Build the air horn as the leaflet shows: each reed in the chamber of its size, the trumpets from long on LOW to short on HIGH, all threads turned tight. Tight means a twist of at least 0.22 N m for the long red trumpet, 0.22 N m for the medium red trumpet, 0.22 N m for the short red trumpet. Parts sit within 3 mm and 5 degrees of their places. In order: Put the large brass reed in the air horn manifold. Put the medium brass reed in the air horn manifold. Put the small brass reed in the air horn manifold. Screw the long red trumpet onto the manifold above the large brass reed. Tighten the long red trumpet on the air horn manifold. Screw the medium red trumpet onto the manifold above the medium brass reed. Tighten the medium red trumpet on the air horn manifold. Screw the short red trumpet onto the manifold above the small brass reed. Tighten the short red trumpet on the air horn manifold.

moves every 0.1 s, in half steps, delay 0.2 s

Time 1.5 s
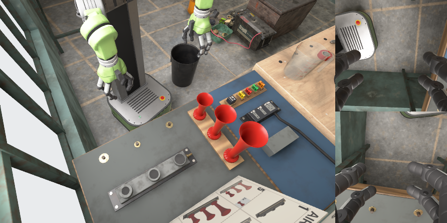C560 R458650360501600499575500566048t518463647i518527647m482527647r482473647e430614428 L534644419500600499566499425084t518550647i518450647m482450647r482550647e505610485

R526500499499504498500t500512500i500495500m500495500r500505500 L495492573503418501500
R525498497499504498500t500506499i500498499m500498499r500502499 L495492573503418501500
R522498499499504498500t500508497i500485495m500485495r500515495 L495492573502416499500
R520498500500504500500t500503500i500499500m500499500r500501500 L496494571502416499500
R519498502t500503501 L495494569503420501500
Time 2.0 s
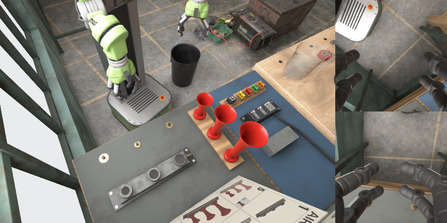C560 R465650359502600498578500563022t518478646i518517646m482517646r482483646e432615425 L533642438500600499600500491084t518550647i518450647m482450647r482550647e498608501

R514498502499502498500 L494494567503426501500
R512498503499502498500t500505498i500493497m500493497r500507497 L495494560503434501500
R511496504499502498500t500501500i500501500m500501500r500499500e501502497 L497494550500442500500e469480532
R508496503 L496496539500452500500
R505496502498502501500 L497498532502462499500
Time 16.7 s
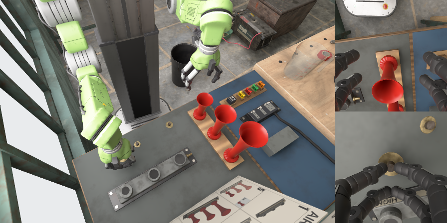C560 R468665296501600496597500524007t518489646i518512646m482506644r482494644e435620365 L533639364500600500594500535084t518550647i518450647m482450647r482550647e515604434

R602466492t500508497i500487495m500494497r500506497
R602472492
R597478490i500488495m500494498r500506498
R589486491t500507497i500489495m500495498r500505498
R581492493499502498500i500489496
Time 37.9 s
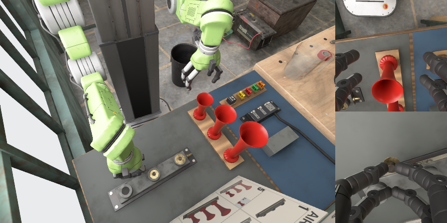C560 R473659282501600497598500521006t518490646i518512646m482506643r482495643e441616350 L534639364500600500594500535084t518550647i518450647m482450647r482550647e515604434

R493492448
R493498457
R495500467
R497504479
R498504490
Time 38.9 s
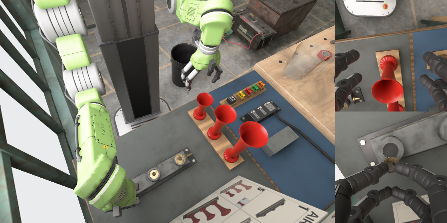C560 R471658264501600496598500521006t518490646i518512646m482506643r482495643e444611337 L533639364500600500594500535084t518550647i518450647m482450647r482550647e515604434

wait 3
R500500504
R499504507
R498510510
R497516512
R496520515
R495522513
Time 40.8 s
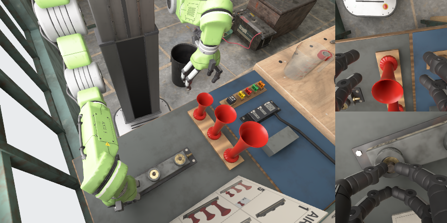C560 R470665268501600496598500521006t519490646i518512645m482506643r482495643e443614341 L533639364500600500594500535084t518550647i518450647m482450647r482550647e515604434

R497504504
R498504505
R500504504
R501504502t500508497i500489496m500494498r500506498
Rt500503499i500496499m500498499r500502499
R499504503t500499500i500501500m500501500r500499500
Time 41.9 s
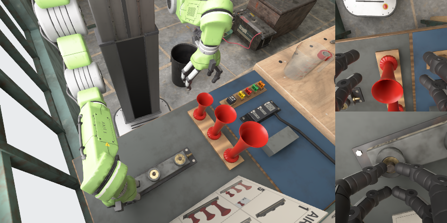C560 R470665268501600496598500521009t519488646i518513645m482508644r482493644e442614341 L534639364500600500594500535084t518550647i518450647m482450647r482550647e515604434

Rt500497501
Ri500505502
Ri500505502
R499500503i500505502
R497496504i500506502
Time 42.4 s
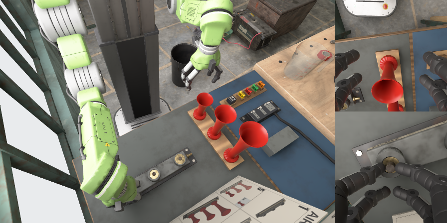C560 R470665268501600496598500521012t519486646i518514645m482510644r482491644e442614341 L534639364500600500594500535084t518550647i518450647m482450647r482550647e515604434

R497488504t500498501i500503501
R499480503t500499500i500498500m500501500r500498500
R501474502m500504502r500495502
R501472502i500498500m500505502r500494502
R498478501m500505502r500495502
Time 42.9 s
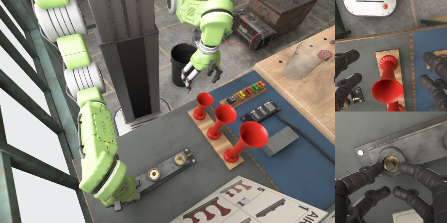C560 R470662268501600496598500521018t519483647i518517646m482510644r482490644e443613341 L533639364500600500594500535084t518550647i518450647m482450647r482550647e515604434

R498486501i500501500m500504501r500496501
Rm500503501
hold
hold
R501502502
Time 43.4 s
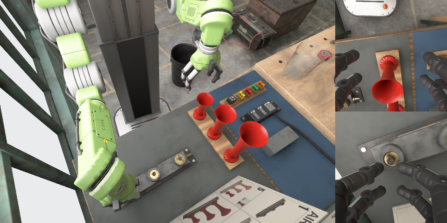C560 R470659268501600496598500521017t519483646i518517646m482516646r482484646e443612340 L533639364500600500594500535084t518550647i518450647m482450647r482550647e515604434

R500508500
R500514500
R500520500t500502500i500498500m500498500r500502500
R500522500t500504500i500496500m500496500r500504500
R498520501t500504500
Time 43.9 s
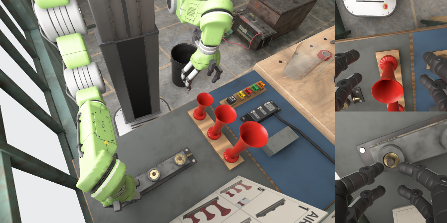C560 R470662267500600496598500521017t519484646i518517646m482516646r482484646e443613340 L533639364500600500594500535084t518550647i518450647m482450647r482550647e515604434

R499512503t500504500i500496500m500496500r500504500
R499506503t500502499i500497499m500497499r500502499
Rt500505498i500492497m500492497r500507497
Rt500509495i500487494m500487494r500512494
Rt500510496i500486494m500487494r500513495
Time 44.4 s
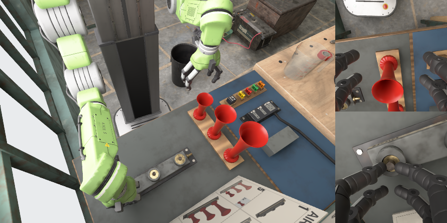C560 R470665267501600496598500521009t519487646i518512646m482510645r482489645e442614341 L533639364500600500594500535084t518550647i518450647m482450647r482550647e515604434

Rt500511496i500486494r500510496
R498502505
R499502507t500509497i500489496m500494498r500506498
Rt500507497i500490496m500495498r500504498
R502502504t500508496i500488495m500494497r500506497
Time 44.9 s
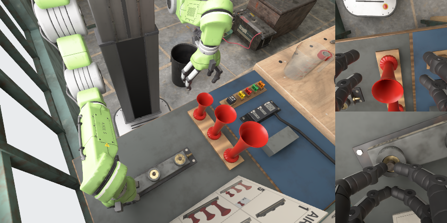C560 R470665267501600496598500521006t518489646i518511645m482506644r482494643e442614341 L533639364500600500594500535084t518550647i518450647m482450647r482550647e515604434

R502502499t500509496i500486494m500492496r500508496
R499502498t500510496i500485494m500491496r500509496
R496500502
R495500504
R498500505t500508497i500484493
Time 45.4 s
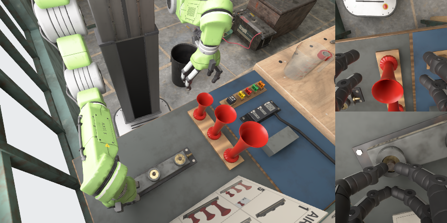C560 R470665267500600496598500521006t518490645i518512646m482506644r482494643e442614341 L533639364500600500594500535084t518550647i518450647m482450647r482550647e515604434

hold
R500502504
R501502502t500506497i500488495m500493497r500506497
Rt500502499i500496498m500498499r500502499
Rt500499500i500501500m500501500r500499500
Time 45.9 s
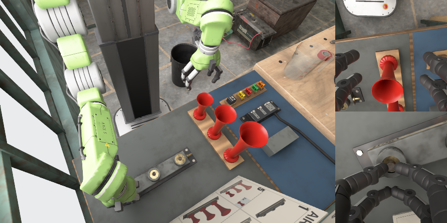C560 R470665267500600496598500521006t518489645i518512646m482506644r482494643e442614341 L533639364500600500594500535084t518550647i518450647m482450647r482550647e515604434

Rt500499500r500499500
Rt500498500i500502500m500502500r500498500
Rt500497500i500503500m500502500r500498500
Rt500496501i500504501m500502500r500498500
R499500503i500504501m500502500
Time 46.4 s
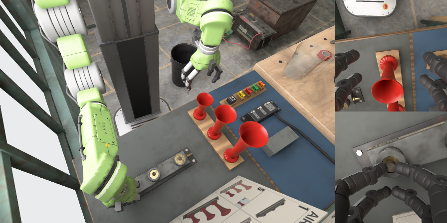C560 R470665267500600496598500521009t518488645i518513645m482508644r482492644e442614341 L533639364500600500594500535084t518550647i518450647m482450647r482550647e515604434

Rt500497501i500504501
Rt500497501i500505501
hold
R499498503
R499494503i500505502
R498486501
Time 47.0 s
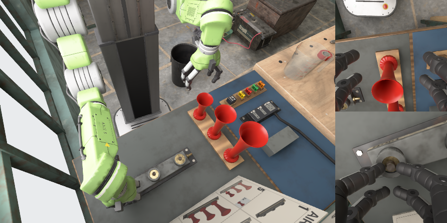C560 R470665268500600496598500521015t518485646i518516646m482510644r482490644e442614341 L533639364500600500594500535084t518550647i518450647m482450647r482550647e515604434

R500478500t500501500i500500501m500502500r500498500
R500474500t500500501m500504501r500496501
R501474502i500498499m500505502r500495502
R499478503t500499500m500505502r500495502
R498486501r500496502
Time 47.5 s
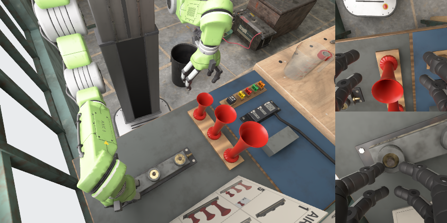C560 R470660268501600496598500521018t518484647i518518647m482513645r482487645e443613341 L533639364500600500594500535084t518550647i518450647m482450647r482550647e515604434

R498494501
hold
hold
R499490503500498500500 L501496497
R498482505 L505492491500498500500
R493476519502498499500 L510484478500494500500
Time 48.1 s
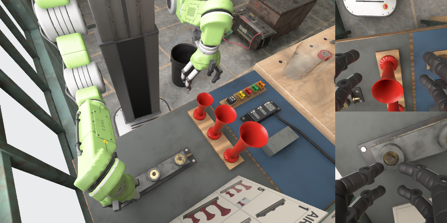C560 R470658268500600496598500522017t518483646i518517646m482516646r482484646e443612340 L534639364500600500594500535084t518550647i518450647m482450647r482550647e515603434

R486474535502496499500 L515478466500492500500
R478476557502494499500 L522468452500488500500
R472482577501494502500 L526462442497486499500
R466486593501494502500 L530456433490482498500
R464490603503494501500 L535454428483480497500
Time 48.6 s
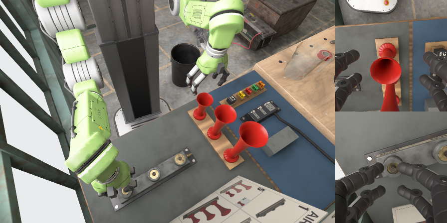C560 R466652279501600496597500525017t518483646i518517646m482516646r482484646e439614349 L539633353500600500590500543084t518550647i518450647m482450647r482550647e518598422

R462492606503494501500 L536452426478478495500e518504441
R460496607503494501500 L537454423477476493500e519508442
R459498605504494500500e480500556 L538458420480474496500e522502434
R461500605505496502500 L540462420488474499500
R464500598503496501500 L541464419499470503500
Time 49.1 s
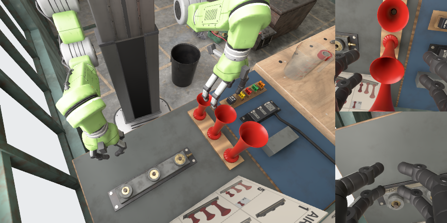C560 R455650306501600498595500531017t518483646i518517646m482516646r482484646e430616374 L548621332505599485579505560084t518550647i518450647m482450647r482550647e523597405

R466500593503494501500 L541468419510468507500
R470500582 L539480424518466509500
R474502572504496503500 L537490432520466510500
R478502557 L530498446514468507500
R484502545503498501500 L524506458504470503500
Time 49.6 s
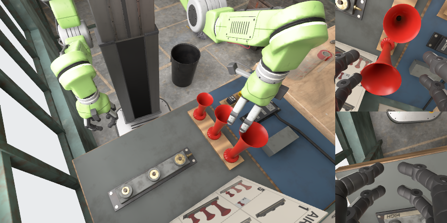C560 R447649328501600498594500534017t518483646i518517646m482516646r482484646e421615396 L559615312501600498558501581084t518550647i518450647m482450647r482550647e533582380

R488502532 L518514472497474499500e513510472
R492500521 L512518483497480499500e507514486
R494500511503500501500 L505516491497486499500e503512492
L502510495497492499500
hold
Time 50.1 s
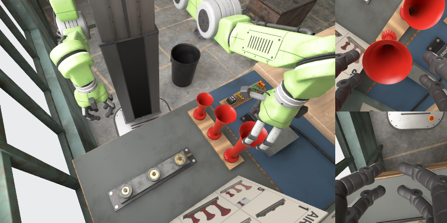C560 R444649335500600500594500535017t518483646i518517646m482516646r482484646e419614403 L564619305500600501540500592084t518550647i518450647m482450647r482550647e537582372

Re493460514
hold
Re494458516
Re494458516
Re494458516
Re494458516 L499498503
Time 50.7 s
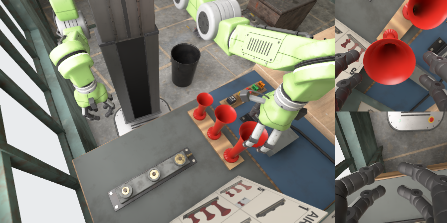C560 R444650335500600500594500535017t518483646i518517646m482516646r482484646e419614403 L564619304500600500539500592084t518550647i518450647m482450647r482550647e537583372

Re494458516 L500498504
Re494458516
Re494458516
Re494458516
Re494458516
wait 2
L498504501
L497512499
L498524496e499508498
L498534496t500496500i500502500m500502500r500498500e498512501
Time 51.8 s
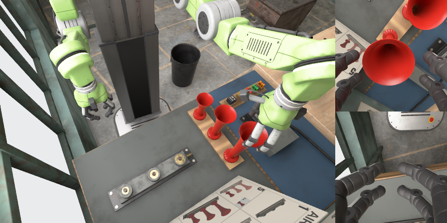C560 R444650335500600500594500535017t518483646i518517646m482516646r482484646e419614403 L564621304500600500539500592084t518550647i518450647m482450647r482550647e537583372

L499544498t500491500i500508500m500508500r500492500e497520504
L498546501t500488500i500512500m500512500r500488500e497528504
L499542503i500512500m500512500r500488500
L499532503i500512500m500512500r500488500
L499522503t500494500i500512500m500512500r500488500
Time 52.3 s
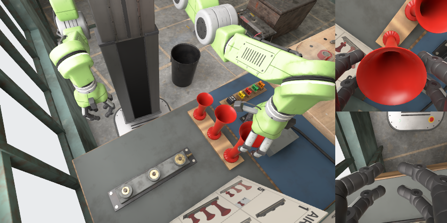C560 R444650335500600500594500535017t518483646i518517646m482516646r482484646e419614403 L563632303500600500539500592063t518539647i518460647m482460647r482540647e536589373

L499512503t500489500i500512500m500512500r500488500
Lt500488500i500512500m500512500r500488500
Lt500487500i500513500m500513500r500487500
Lt500487500i500511500m500511500r500489500
Lt500497498i500505498m500505498r500495498
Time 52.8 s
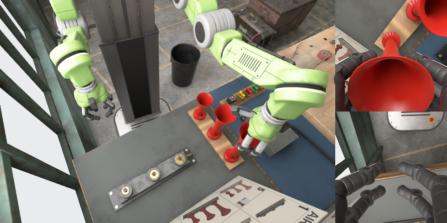C560 R444650335500600500594500535017t518483646i518517646m482516646r482484646e419614403 L563635303500600500539500592032t518525647i518477647m482476647r482524647e536591373

L499494503t500494496i500512494m500512494r500487494
L501486502t500490494i500520491m500520491r500480491
L500472500t500489496i500518493
L498462501500498500500
L495460503500494500500t500490497i500518493m500519493r500479492
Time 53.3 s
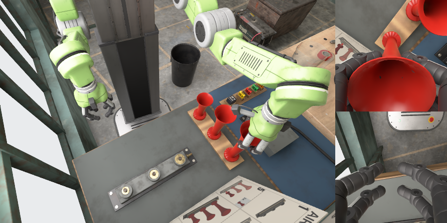C560 R444650335500600500594500535017t518483646i518517646m482516646r482484646e419614403 L564632303500600500539500592024t519521645i518480645m482479646r482522646e536589373

L491462504500486500500i500519493
L478464506500476500500e491472504
L461464507500466500500r500479492e485472509
L443468509500458500500e477478513
R499500503 L428472512500454500500e472490515
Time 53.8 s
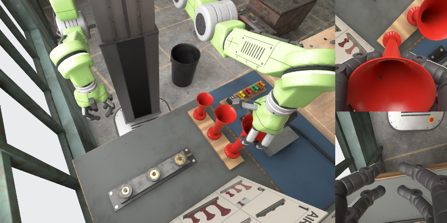C560 R444650335500600500594500535017t518483646i518517646m482516646r482484646e419613403 L559622304500600499523501597023t519520645i518480645m482480646r482522646e534583374

L416478515501450502500e469498514
L410484516501450502500e467502515
L407490513500450500500e467506515
L407494513498450501500e468506517
L411500513499452503500e472506515
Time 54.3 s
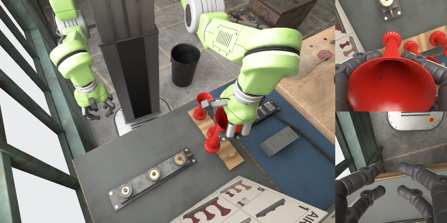C560 R444650335500600500594500535017t518483646i518517646m482516646r482484646e419613403 L537617307501600499478501597023t519520645i518480645m482480646r482522646e526583378

L416502513499456503500e475506512
L425506509501462502500e477504507
L433506507503466501500e481500502
L443508507503470501500e484502499
L453508504501474502500e486508498
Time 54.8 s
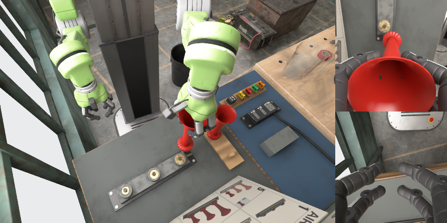C560 R444650336500600500594500535017t518483646i518517646m482516646r482484646e419614403 L516618309501600499442501582023t519520645i518480645m482480646r482522646e519584381

L461508503501480502500e490508498
L470506503501486502500e492506497
L481506502498490501500e495506498
L490504502498494501500
L495502503
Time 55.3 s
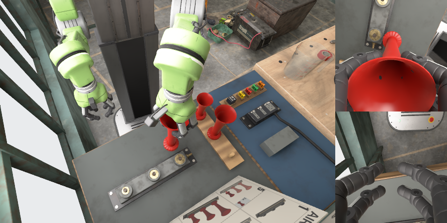C560 R444650335500600500594500535017t518483646i518517646m482516646r482484646e419614403 L506621309500600500429500571023t519520645i518480645m482480646r482522646e516586380

L499498503
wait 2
Lr501478492
Li501519493r501478492
L501498502i501519493r501478492
L504500498496500497500i501519492m501520492r501478492
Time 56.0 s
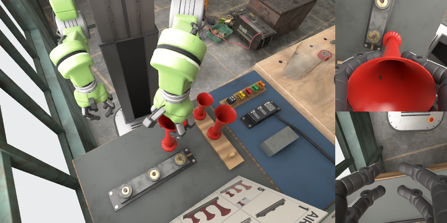C560 R444650335500600500594500535017t518483646i518517646m482516646r482484646e419614403 L506621309500600500429500570023t519520645i518480645m482480646r482522646e516586380

L507500492495500494500
L514500487493500494500
L519502480493500494500
L522504476493500494500
L517506481496500495500
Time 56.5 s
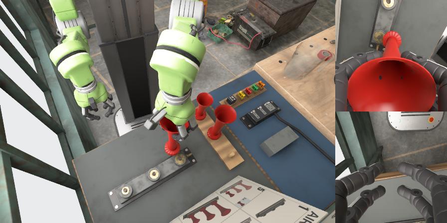C560 R444650335500600500594500535017t518483646i518517646m482516646r482484646e419614403 L508622306504600496429506570023t519520645i518481645m482480645r482522646e516588379

L512510488494500496500
L506514495494500496500
L503516501
L500514504
L500512504
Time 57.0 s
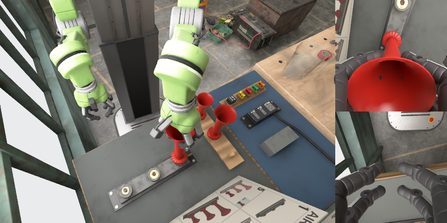C560 R444650335500600500594500535017t518483646i518517646m482516646r482484646e419614403 L512625302508599492429511569023t519520645i518481645m482480645r482522646e516592378

L501506502
L504504498t499491497i501519493m501519493r501478492
L506502495i501519492m501519492r501478491
L509500491i501519492m501519492r501478491
L511500490504500503500i501519492m501520492r501478491
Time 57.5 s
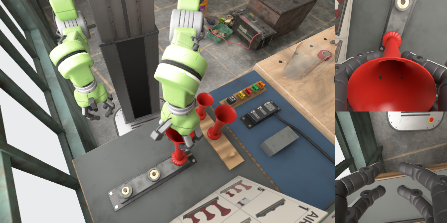C560 R444650335500600500594500535017t518483646i518517646m482516646r482484646e419614403 L512627301508599492429511569023t519520645i518481645m482480645r482522646e516594377

L514500487507500506500i501519493m501519492r501478492
L514500487508500507500i501519493m501519492r501478492
L511500490508500507500i501519493m501519492r501478492
L507500497505500506500i501519492m501520492r501478492
L501500502502500504500i501519492m501520492r501478492
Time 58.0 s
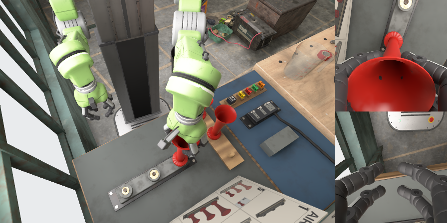C560 R444650335500600500594500535017t518483646i518517646m482516646r482484646e419614403 L515628298502600498428503570023t519520645i518481645m482480645r482522645e518591372

L498500505501500502500i501518493m501518493r501479492
Li501518493m501519493r501478492
Li501518493m501519493r501478492
Li501518493m501519493r501478492
Li501518493m501519493r501478492
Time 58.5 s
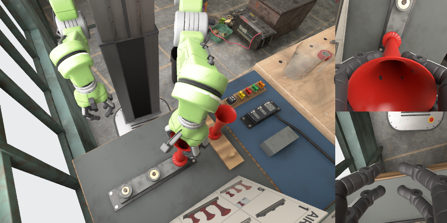C560 R444650335500600500594500535017t518483646i518517646m482516646r482484646e419614403 L515628298501600500428500570023t519520645i518481645m482480645r482522646e518591371

L500500504500512500500i501518493m501519493r501478492
L500500504500534500500i501518493m501519493r501478492
L500500504500562500500i501518493m501519493r501478492
L500500504500590500500i501518493m501519493r501478492
L500500504500606500500i501518493m501519493r501478492e502478508
L500500504500610500500i501518493m501519493r501478492
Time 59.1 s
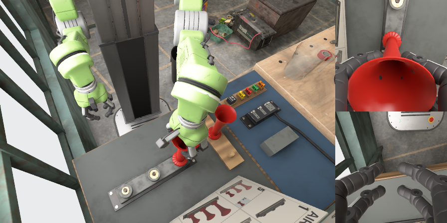C560 R444650335500600500594500535017t518483646i518517646m482516646r482484646e419614403 L515628298501600500455501589023t519520645i518481645m482480645r482522646e518589372

L500500504500612500500i501518493m501519493r501478491
L502500504500612500500i501518493m501519493r501478491
L502500504502610499500i501518493m501519493r501478491
L502500504502610499500i501518493m501519493r501478492
L502500504500610500500i501519493m501519493r501478492
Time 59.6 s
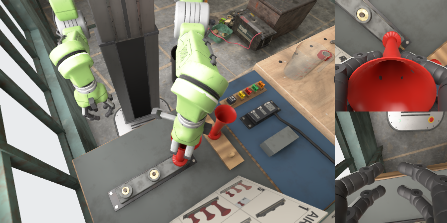C560 R444650335500600500594500535017t518483646i518517646m482516646r482484646e419613403 L515628298500600499552501586023t519520645i518481645m482480645r482522645e519584374

L502500504500610500500i501518493m501519493r501479492e500494500
L502500504499610498500i501518493m501519493r501478492
L501500502499612498500i501518493m502519493r501478492e499500498
L501500502501612497500i502518493m502519493r501478492e500504496
L501500502502610499500i502518493m502519493r502478491
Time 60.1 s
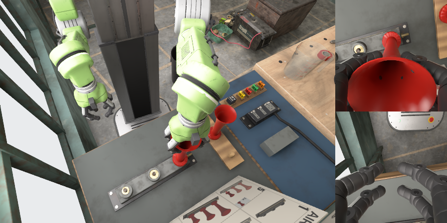C560 R444650335500600500594500535017t518483646i518517646m482516646r482484646e419614403 L515628298500600499600500501023t519520645i518481645m482480645r482522646e519582374

L501500502500610500500i502518493m502519493r502478491e499496498
L501500502499610498500i502518493m502519493r502478491e500502500
L501500502499610498500i502518493m502519493r502478492
L499500503499612498500i502518493m502519493r502478492e499498498
L499500503499612498500i502518493m502519493r502478492e499504498
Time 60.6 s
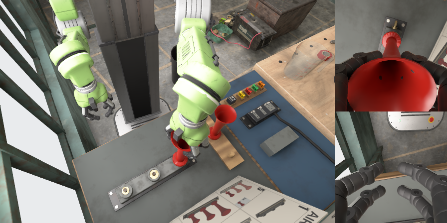C560 R444650335500600500594500535017t518483646i518517646m482516646r482484646e419614403 L515628298500600500554500416023t519520645i518481645m482480645r482522645e519581374

L499500503500610500500i502518493m502519493r502478491
L499500503500610500500i502518493m502519493r502478491e500500500
L499500503499612498500i502518493m502519493r502478491e499506498
L499500503497610499500i502518493m502519493r502478492
L499500503498610501500i502518493m502519493r502478492e500502500
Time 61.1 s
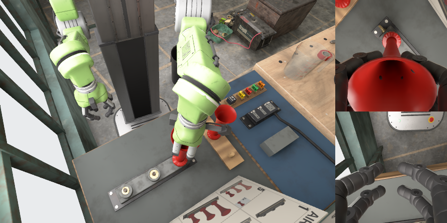C560 R444650335500600500594500535017t518483646i518517646m482516646r482484646e419614403 L515629298500600500456500410023t519520645i518481645m482480645r482522645e519581374

Re500498500 L499500503500610500500i502518493m502519493r502478492e501508497
L499500503500610500500i502518493m502519493r502478492
L497500504500612500500t500495499i501510497m501510497r501489497e501496502
L498500505500612500500t500501500i500501500m500501500r500499500
L500500504500586500500i500499500m500499500r500501500
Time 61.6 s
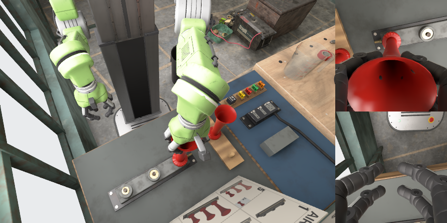C560 R444650335500600500594500535017t518483646i518517646m482516646r482484646e419614403 L515629298500600500400500490023t519520645i518481645m482480645r482522646e519580374

L500502504500542500500t500502500i500499500m500499500r500501500
Lt500502500i500499500m500499500r500501500
Lt500503500i500498500m500498500r500502500
Lt499508500i500492500m500492500r500506500
Lt499508501i500491500m500490500r500506500
